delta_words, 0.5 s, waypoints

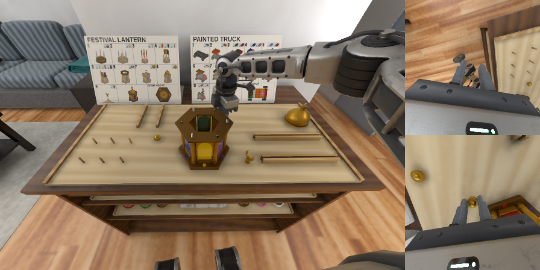R 77 374 446, 0 100 1, 35 1 -94, 23. L -460 234 101, 0 100 0, 45 0 89, 30. Base. Head -9 46. Camera 428, 0 72 70, 100 0 0

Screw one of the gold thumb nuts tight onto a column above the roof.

R left 19 up 107 near 12 ccw 15 close 4 L right 0
